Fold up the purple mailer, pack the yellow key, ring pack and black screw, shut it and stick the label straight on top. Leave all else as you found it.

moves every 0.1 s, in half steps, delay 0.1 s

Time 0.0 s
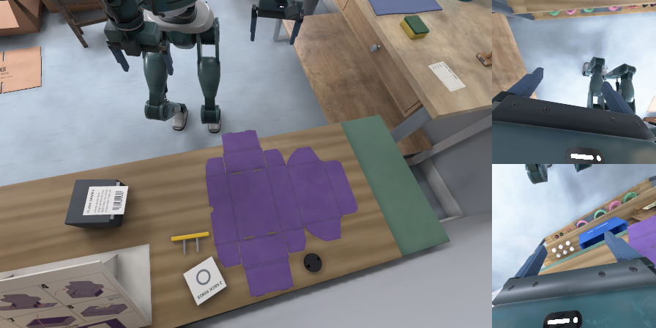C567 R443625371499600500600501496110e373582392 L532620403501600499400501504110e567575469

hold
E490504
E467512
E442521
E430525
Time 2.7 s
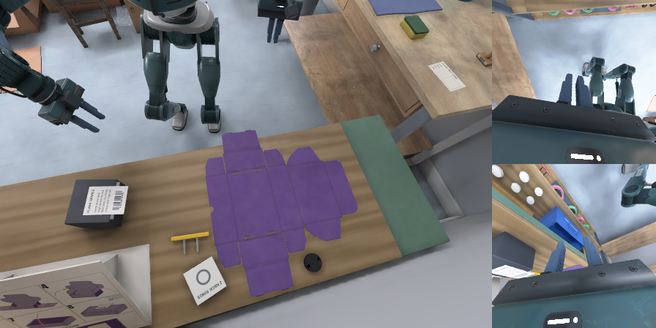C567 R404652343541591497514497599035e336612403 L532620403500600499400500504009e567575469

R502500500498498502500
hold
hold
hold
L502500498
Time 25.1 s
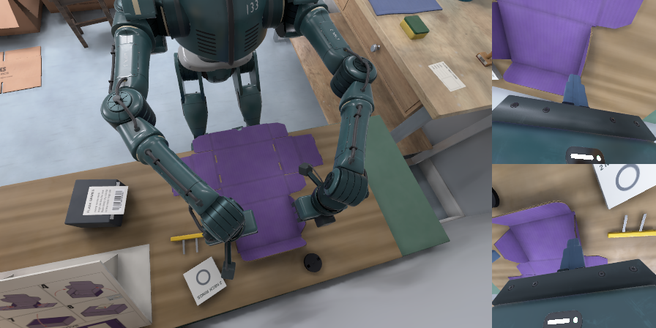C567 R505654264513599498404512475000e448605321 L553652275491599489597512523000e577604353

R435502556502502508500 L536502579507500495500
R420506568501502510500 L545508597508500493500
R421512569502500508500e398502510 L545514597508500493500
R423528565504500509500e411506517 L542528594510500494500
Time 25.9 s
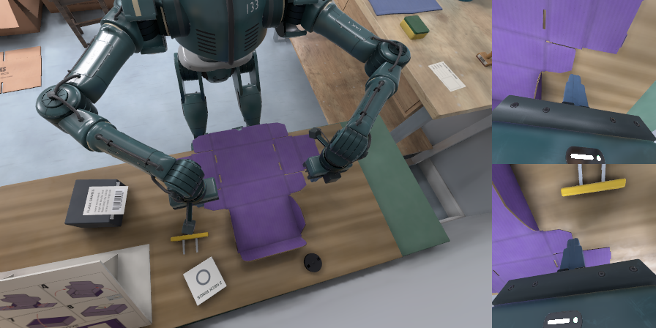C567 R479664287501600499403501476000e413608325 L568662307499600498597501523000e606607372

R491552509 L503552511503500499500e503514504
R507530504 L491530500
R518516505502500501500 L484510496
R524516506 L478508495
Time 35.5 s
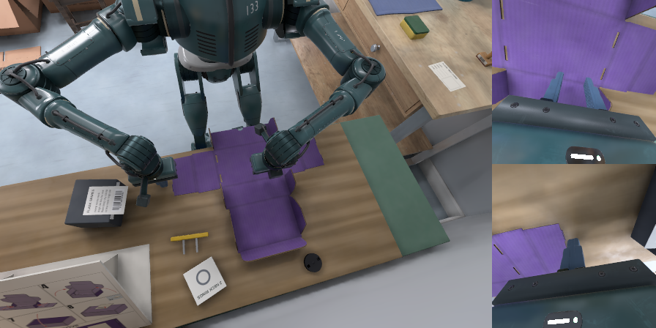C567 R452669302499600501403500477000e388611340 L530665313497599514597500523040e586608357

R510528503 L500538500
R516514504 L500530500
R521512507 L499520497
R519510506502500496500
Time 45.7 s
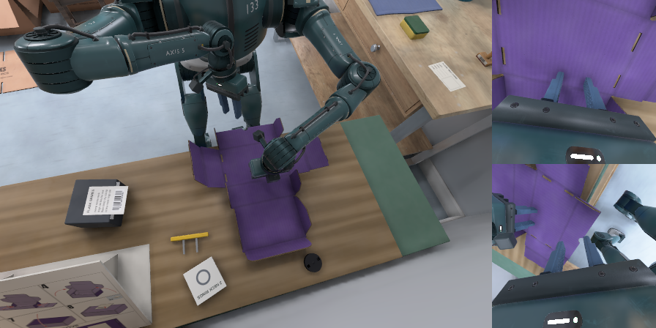C567 R504643351517595474426530561036e428577326 L530671312497599512597500523039e585612357

R562542529493568487500e632494513
R565548519493564485500
R568556510493556485500
R555548503493542487500
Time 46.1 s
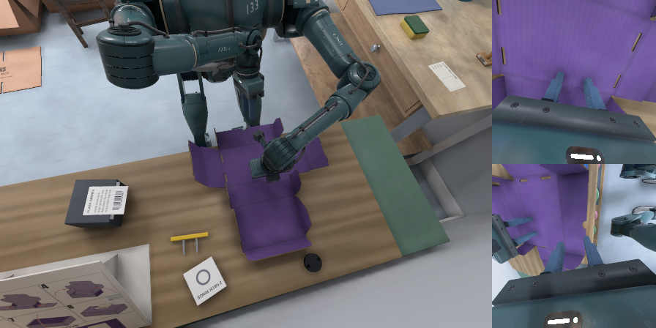C567 R518653356511592462467540586036e458576329 L530671312497599512597500523039e585612357

R528524499497520494500
hold
hold
hold
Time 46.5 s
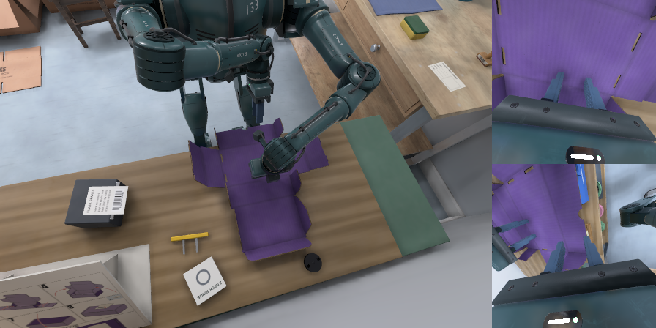C567 R524658357509590458480543588036e469579332 L530671312497599512597500523039e585612357

R505536491
R509570487501502498500
R507572492
R502552496
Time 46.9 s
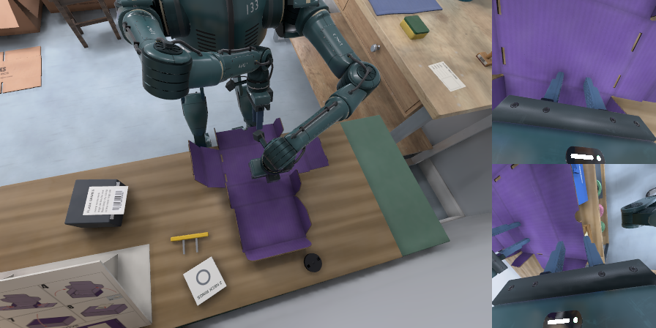C567 R525665355509590458481543588036e471584331 L530671312497599512597500523039e585612357

R504528489
R503508481
R501492485502500501500
R501480489504500500496
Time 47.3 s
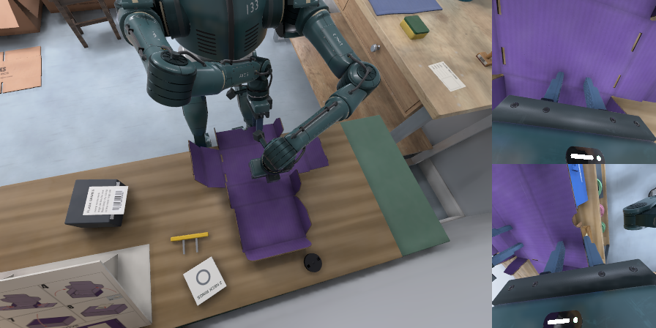C567 R525672353509590458481543589036e472588330 L530671312497599512597500523039e585612357

R503468486508500493500
R506460481510500485490
R509462471520500481500e429486479
R510468460528498481488e410502473
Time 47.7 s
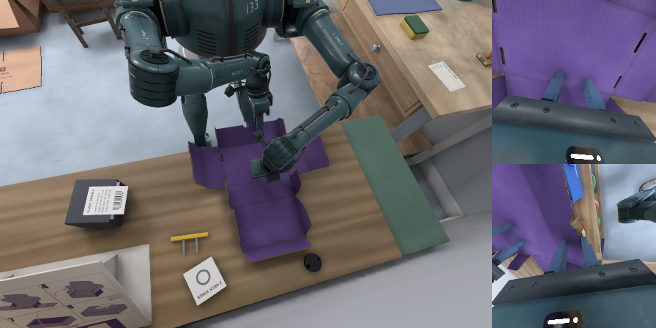C567 R525666353514593466482536591027e465586328 L530671312497599511597500523039e585612357

R513472452536496481500
R514478449537496482482
R515488456535494487500
R513500464529492493500
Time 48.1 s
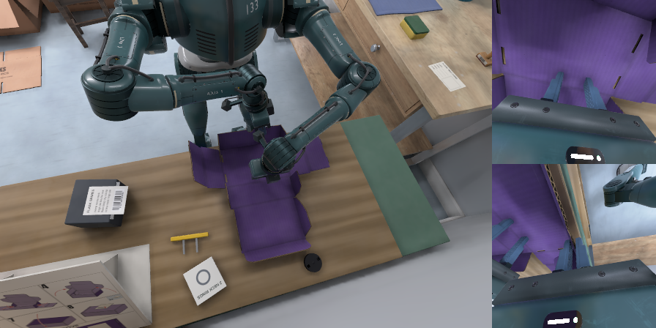C567 R528660346527596492482513598009e446590322 L530671312497599511597500523040e585612357

R511504481519496494500
R507506495508498498500 L500512504504498500500
R505512498 L503482490504492500500
R504518500 L507450474503482499540
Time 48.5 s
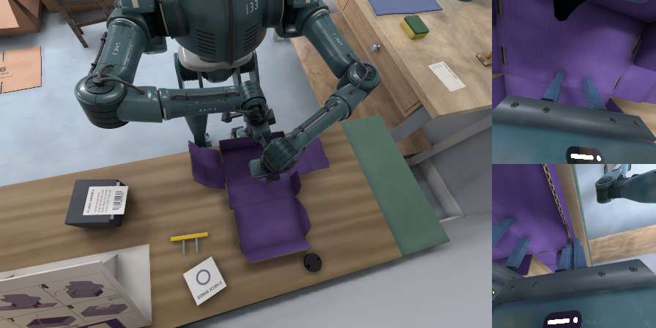C567 R529660341529595506479500598003e441595321 L530671312497599512597500524040e585612357

L511438467498462499540e496462495
L516450475497444501540
L526460482497436501537
L532464488497436501500
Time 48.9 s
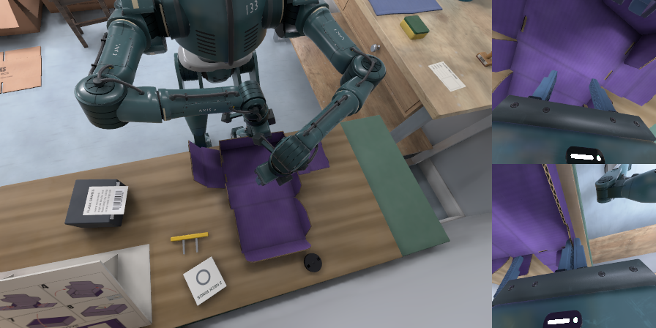C567 R529660341530595506479500598003e441596321 L532660307494599510587500549062e585606356

L537472491497436501500
L542476494499436502500
L543478496501436503500e535482524
L545480497501436503500
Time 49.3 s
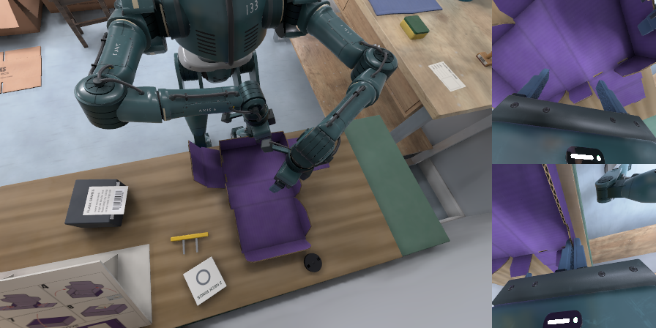C567 R529660341530595506479500598003e441596321 L541652305489599504549502587090e592603360

L547488498500438504500
L547498498502436505500
L543516501503436506500
L536528501503440506500
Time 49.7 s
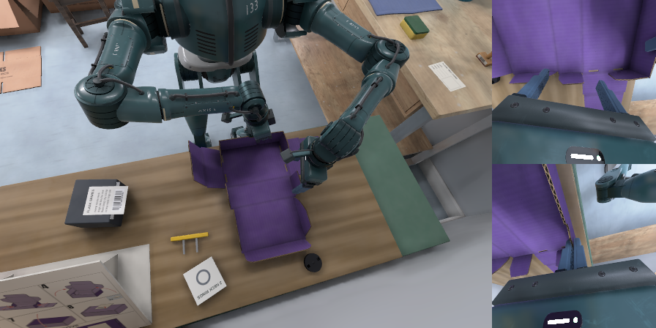C567 R529660341530595506479500598003e441596321 L551650305485599498502502600090e600602366

L520522502503464504500
L507510499501488503500
hold
hold
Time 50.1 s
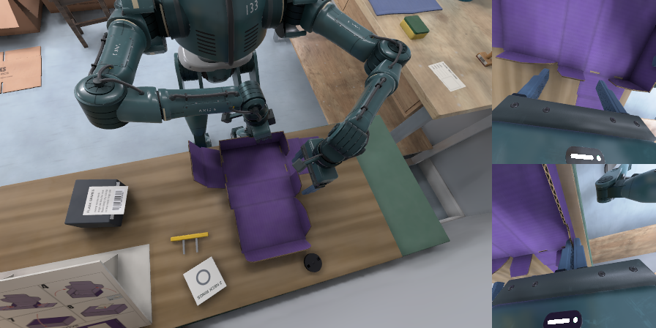C567 R529660341530595506479500598003e441596321 L555654305483598496479501598090e604604370

L504534497500502500495
L506566497500504500500e500524500
L504564500e500522500
L501540507e504514505
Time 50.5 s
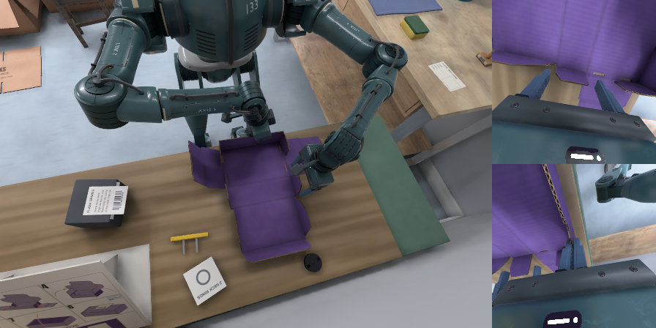C567 R529660341530595506479500598003e441595321 L556662305483598496481501598085e604607370

L500520521
L500506530
L499496527502504501500
L497494526504510505500
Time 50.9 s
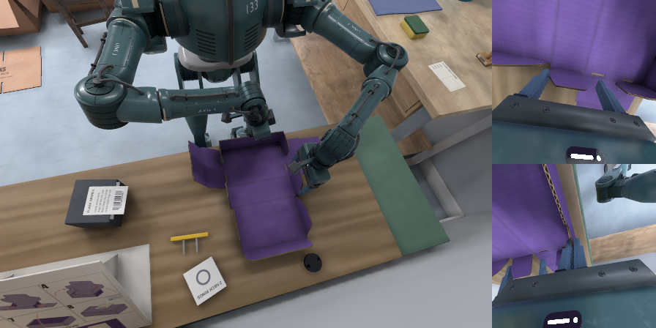C567 R529660341530595506479500598003e441595321 L556665307483598494480503598088e607609373

L498488524500516512500
L500488530498524517500
L502488533493536521500
L502492538492540523500
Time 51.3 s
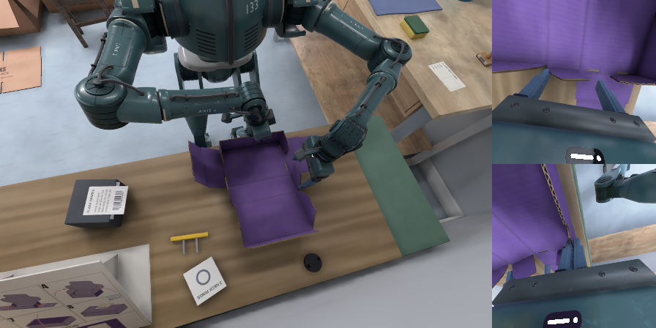C567 R529660341530595507478499598003e441596321 L556661311476597491490506599088e611609377

L496492541503520527500
L487492545519496528500
L480498544526480519500
L478502545527472508500e508496514
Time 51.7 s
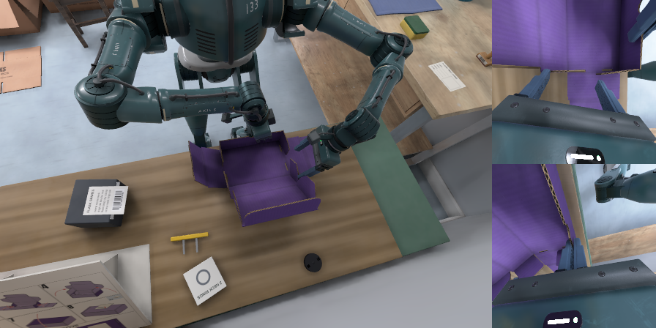C567 R529660341530595507478500598003e441596321 L555656318456589492498508600087e616612386

L480510544522474498500e508486511
L485516540514480492500e503494506
L491522534508490489500e501498503
L495524527505496491488
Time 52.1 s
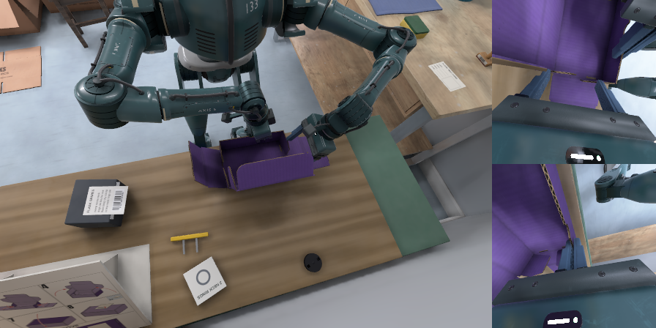C567 R529660341530595507478500598003e441595321 L551654325457590491481501598086e619610390

L498522517506500494500
L500520509506500497483
hold
L502518496
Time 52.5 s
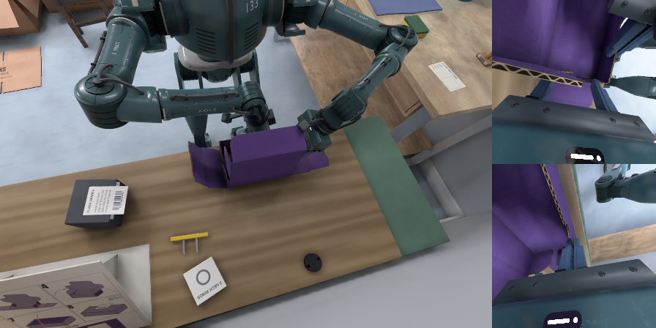C567 R529660341530595507478500598003e441595321 L550656329461592491479501598065e619609391

hold
R504518500500502500527
hold
hold
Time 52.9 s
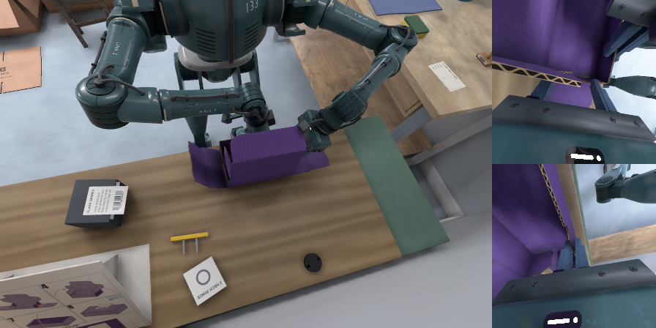C567 R529661341530595507479499598007e441596321 L550656329460591492479500598066e619609391

R501500498498500499500 L502518496500500496500
hold
hold
R498500499497500501500
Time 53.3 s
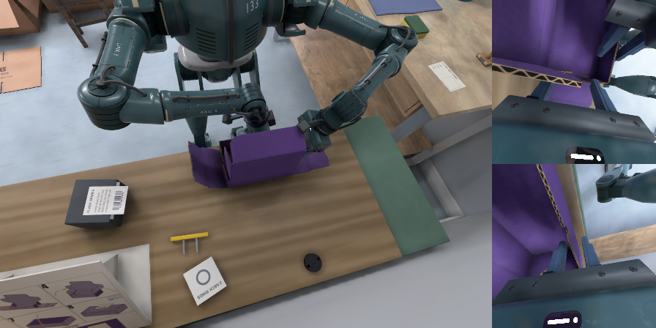C567 R529662341530595506479500598030e441596321 L550656329461592492480500598065e619609390

R496488500481500497500
R485470503467500493500
R451444505475500495500
R417426505491498500500e412448518
